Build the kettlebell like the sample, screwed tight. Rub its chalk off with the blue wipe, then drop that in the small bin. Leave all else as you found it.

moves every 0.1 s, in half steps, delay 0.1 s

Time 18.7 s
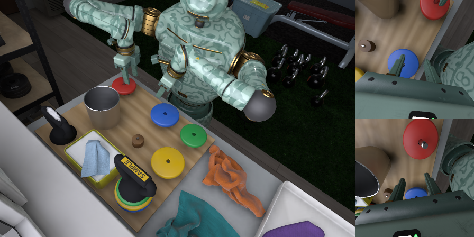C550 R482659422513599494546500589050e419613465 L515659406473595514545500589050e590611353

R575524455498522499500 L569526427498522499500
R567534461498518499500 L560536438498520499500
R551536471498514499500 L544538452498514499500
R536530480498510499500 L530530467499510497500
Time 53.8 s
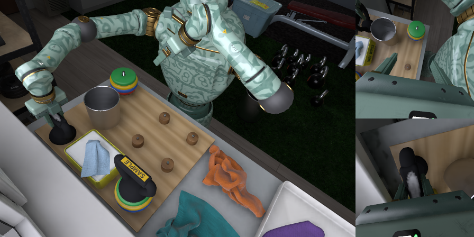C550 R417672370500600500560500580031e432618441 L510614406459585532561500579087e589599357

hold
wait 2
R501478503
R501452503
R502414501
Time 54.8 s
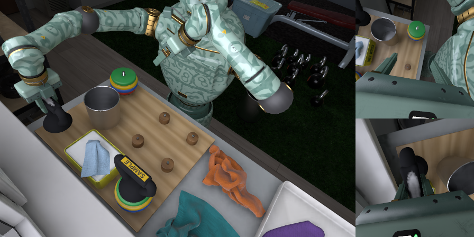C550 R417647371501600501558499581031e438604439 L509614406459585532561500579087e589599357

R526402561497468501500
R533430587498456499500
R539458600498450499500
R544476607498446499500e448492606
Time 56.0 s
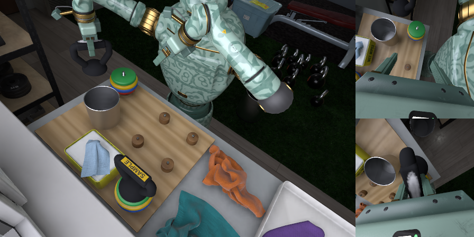C550 R441634433500600500449500586031e419601497 L510614406459585532561500579087e589599357

R517516534501482498500e496518528
R506510513e499508513
R504494505e500500504
Re500496500
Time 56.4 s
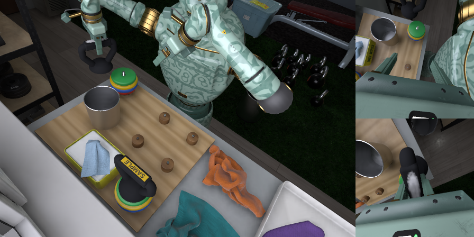C550 R443638437500600500443500582031e418604501 L509614406459585532561500579087e589599357

hold
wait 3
R504488500
hold
hold
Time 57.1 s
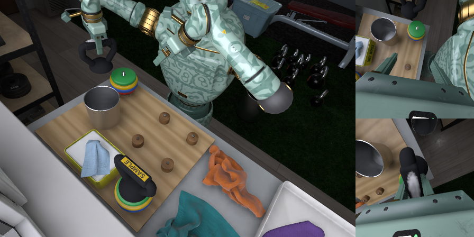C550 R443638437500600500443500582031e418604501 L509614406459585532561500579087e589599357

hold
R525488506
R547488508
R566488511
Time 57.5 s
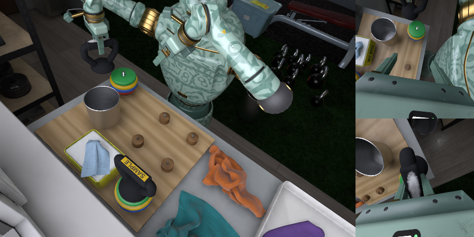C550 R448638437500600500443500582031e418603500 L509614406459585532561500579087e589599357

R578488511
R580490512e506476468
R573496512e506478468
R549508509e501492475
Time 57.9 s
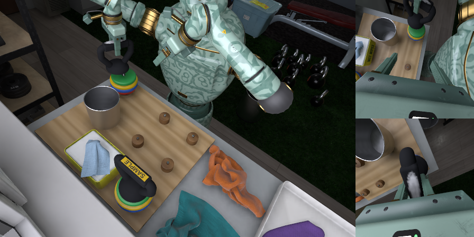C550 R464639439501600499443501582031e419600493 L510614406459585532561500579087e589599357

R522520507e499504487
R505520503e497508498
R501512503e498506499
R503504502e498504499
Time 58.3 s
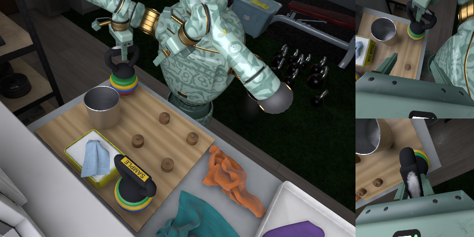C550 R466645440500600500443500582031e418602492 L509614406459585532561500579087e589599357

R503504502e499502502
R502506501e500502500
R502504501e498504499
R503502502e501500498
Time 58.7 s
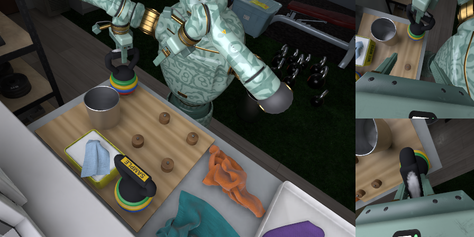C550 R466647440500600500443500582031e418603492 L510614406459585532561500579087e589599357

Re500502500
hold
hold
R503510502502550501510 L502498501
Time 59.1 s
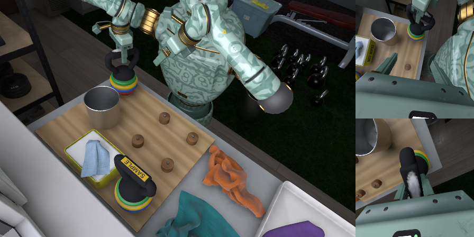C550 R466647440501600500443500582031e418603492 L510614406459585532561500579087e589599357

R503510502501600503504
R502508501499616502500e499502502
R502500501500616500500
R503500499500618500500
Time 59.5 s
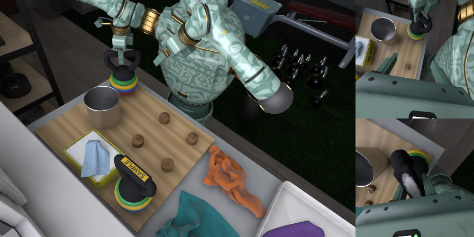C550 R466648440500600500519500598036e417604491 L510614407459585532561500579087e589599357

R501500498502620501500
R500500500502620501500
R501500498499620502500
R500500500499618502500e501500498
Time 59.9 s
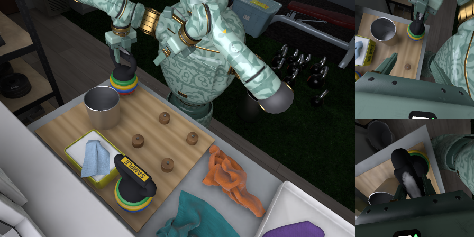C550 R467648440500600500589500545036e417606490 L510614406459585532561500579087e589599357

R500500500500610500500
R500500500500570500500
hold
R499498502502504501500
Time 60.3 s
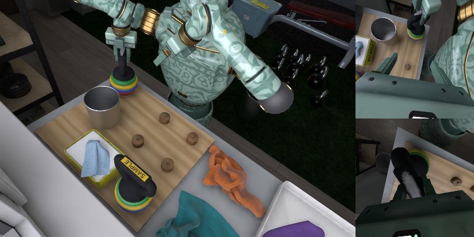C550 R467648440500600499600500494036e417606490 L510614406459585532561500579087e589599357

hold
R500498500500500500500
R500498500500500500512
hold
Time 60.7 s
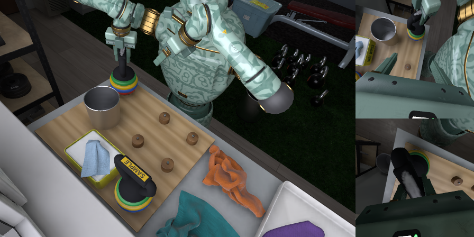C550 R467648440500600500600500494037e417606490 L510614406459585532561500579087e589599357

hold
hold
R501492503
R502458501
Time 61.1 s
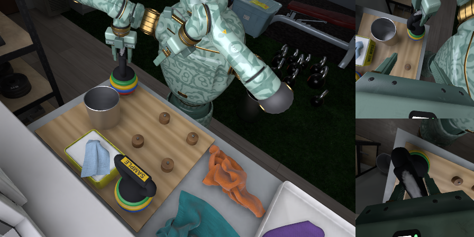C550 R466647440500600500600500494048e417606490 L510614406459585532561500579087e589599357

R500422500
R500416500
R493428500499498502500
R467456496499498509500
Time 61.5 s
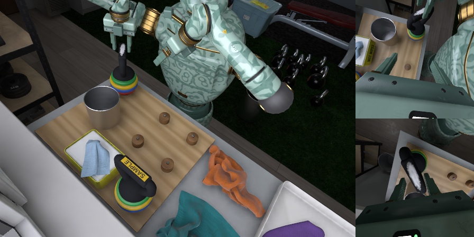C550 R466632440499600500600501494048e420598490 L510614406459585532561500579087e589599357

R443482493498500515460
R430504494498496518460
R431520502501492517470
R456538517506490513500
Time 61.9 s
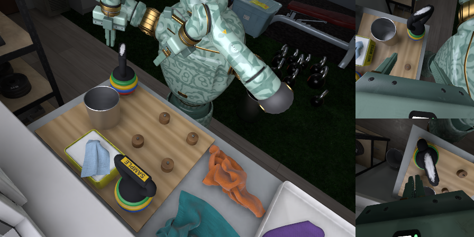C550 R452632439488599499599512497005e420598496 L510614406459585532561500579087e589599357

R487550532508490505500
R512546541511488497500
R528534541511490493500
R533518535510490492500e500504507
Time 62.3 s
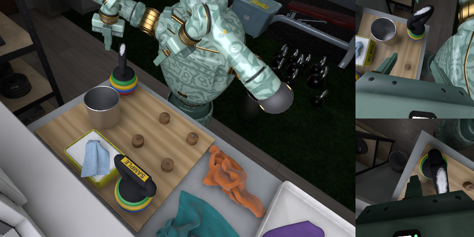C550 R454642447489599506599511507000e418603500 L510614406459585532561500579087e589599357

R532506527508490491500
R534500526508490491500
R537500523506490490500
R550500522507490485500
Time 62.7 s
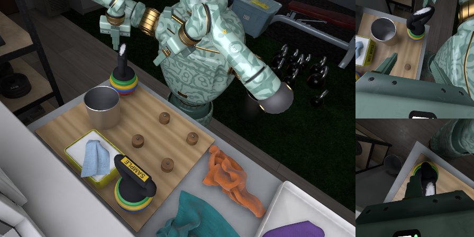C550 R461642452496599510599503515000e418603500 L509615406459585532561500579087e589599357

R560498514503490483500
R569498491497490482500
R572500467491490480500
R564500436485490483500e504486441
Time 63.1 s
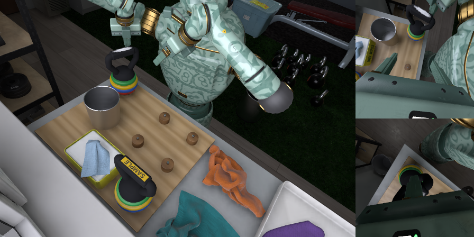C550 R474642450506599509597492522000e418602492 L510614406459585532561500579087e589599357

R542500411477490488500
R500500398474490500500
R458500408475490510500
R423500438481490519500
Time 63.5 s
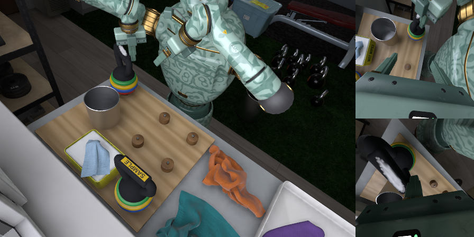C550 R475642431507599493595495531000e419600483 L510614406459585532561500579087e589599357

R402500472491490525500
R404500518504490524500
R419498558515490521500
R454498589522490514500
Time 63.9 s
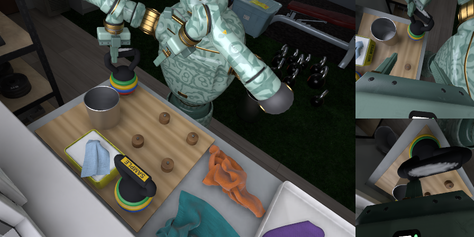C550 R455642435490599497591510540000e418601492 L510614406459585532561500579087e589599357

R492498603524490503500
R537498592524490492500e502500534
R574500570521490482500e502494504
R596500532509490478500e499492471
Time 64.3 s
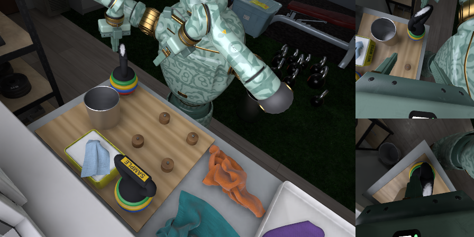C550 R462643451496599510588499547000e419602500 L509615406459585532561500579087e589599357

R599498489497490475500e501486449
R582500445488492478500
R553502415479492485500
R511500403474490496500
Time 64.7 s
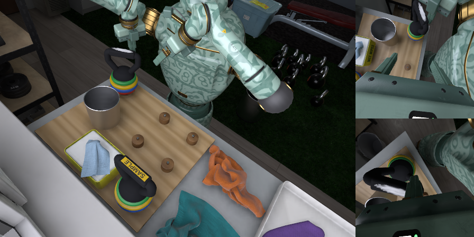C550 R479643442510599502584490554000e419599487 L510614406459585532561500579087e589599357

R469500405474490507500
R430500430481490516500
R405500464490490524500
R404500511501490524500e499498551
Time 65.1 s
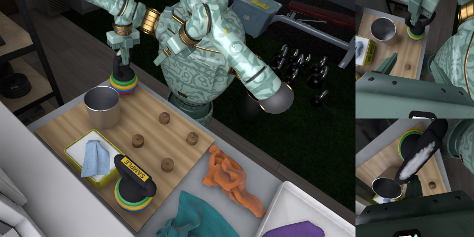C550 R466643427500599490579507560000e419599487 L510614406459585532561500579087e589599357

R415498553512490522500
R447498585521490515500
R487498600525490506500e496518547
R532498593525490494500e499514525
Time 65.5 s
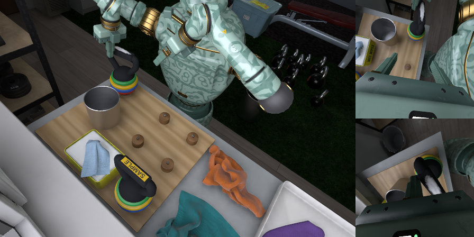C550 R454643443490599502573506568000e419601499 L510614406459585532561500579087e589599357

R568500576521490482500
R593500539510490476500
R599500500501492475500
R582500471494492480500
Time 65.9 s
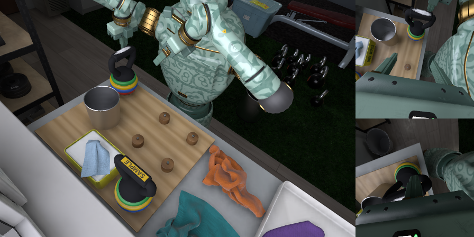C550 R472643451504599510568490573000e419601495 L510614407459585532561500579087e589599357

R559500454488490485500
R536500450486490489500e506488464
R520496453488490493500e505488477
R509472475492488497500e503490488
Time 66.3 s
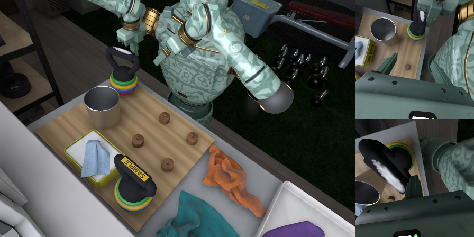C550 R480643441512599502561492578000e420598486 L510614406459585532561500579087e589599357

R500448496496488500500e508482503
R485444505498490503500
R468454506500490507540
R442474499499488513540
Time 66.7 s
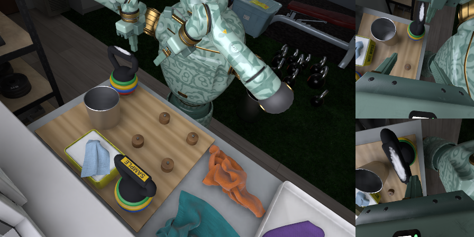C550 R477632441509600501555494584006e421594488 L510614406459585532561500579087e589599357

R429490493498490518540
R453498496499494513527
R484500499
hold
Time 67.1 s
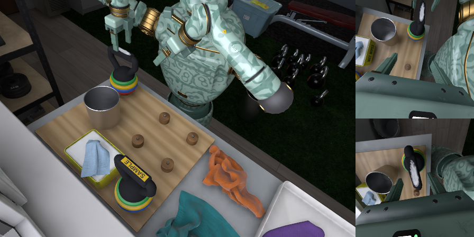C550 R467631440501600500550500586063e421595492 L510614406459585532561500579087e589599357

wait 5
R500500500
hold
hold
hold
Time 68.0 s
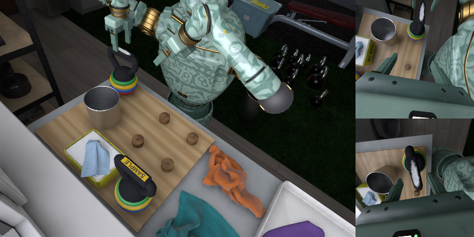C550 R466631440500600500550500586063e421595492 L510614406459585532561500579087e589599357

R499516502500500500497
R501534503500500500494
R501546503
R502550501
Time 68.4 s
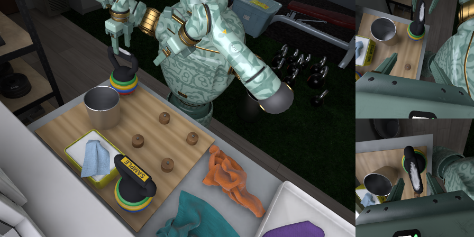C550 R466638440500600500550500586057e420598492 L510614406459585532561500579087e589599357

R502542501
R501530503500500500460
R501516503500500500460
R500506500499500502469
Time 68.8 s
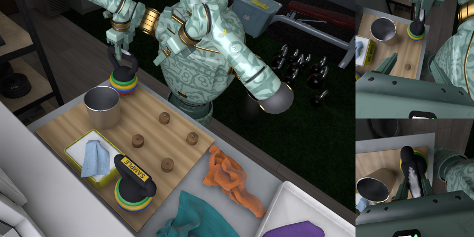C550 R467644440500600500550500586031e418601492 L510614406459585532561500579087e589599357

hold
R500506500500508500500
R500506500500544500500
R500506500500582500500e502498501
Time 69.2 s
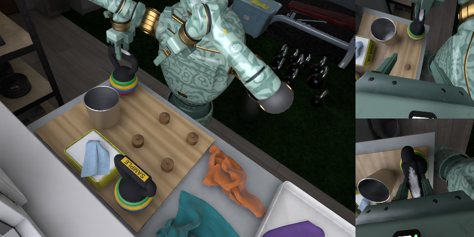C550 R467644440500600500562500578031e418601492 L510614406459585532561500579087e589599357

R500506500500598500500
R500506500500600500500
R500506500500600500500
R500506500500600500500
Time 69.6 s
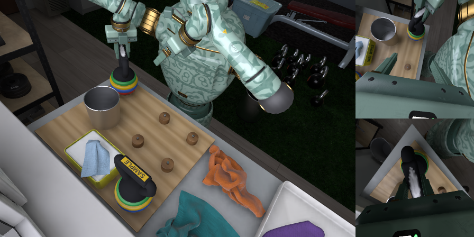C550 R467644440500600500600500505031e418601492 L510614406459585532561500579087e589599357

R500506500502600501500
R500506500502600501500e499500497
R500506500502600501500
R500506500502598501500
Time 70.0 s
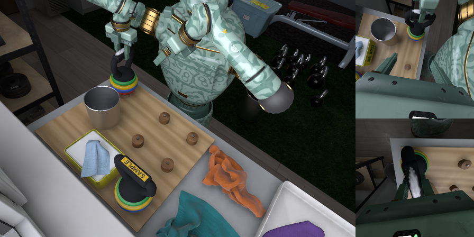C550 R467644440500600500582500443031e418602492 L510614407459585532561500579087e589599357

R500508500502584501500
R500510500502570501500
R500510500502562501500
R500510500502562501500
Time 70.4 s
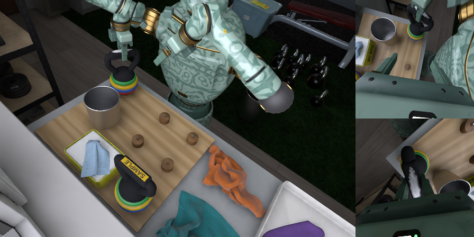C550 R467644440500600500536500407032e418603491 L510614407459585532561500579087e589599357

R500510500502566501500e498500503
R500508500502568501500
R500506500502556501500
R499506502502540501500
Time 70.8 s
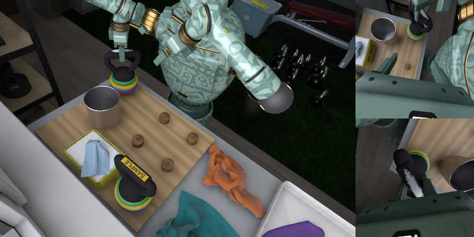C550 R467645440500600500503500400039e418603491 L510614406459585532561500579087e589599357

R500506500502534501500
R500504500502534501500
R500504500502534501500
R500504500502536501500
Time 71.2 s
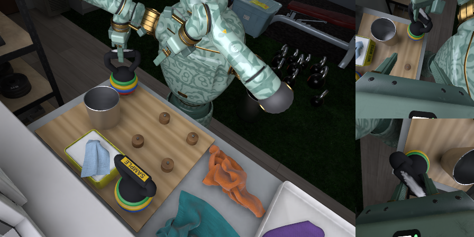C550 R467645440500600500487500401044e418603491 L510614406459585532561500579087e589599357

R499504502502536501500
R497504501502536501500
R497504501502538501500
R500500500500494500500
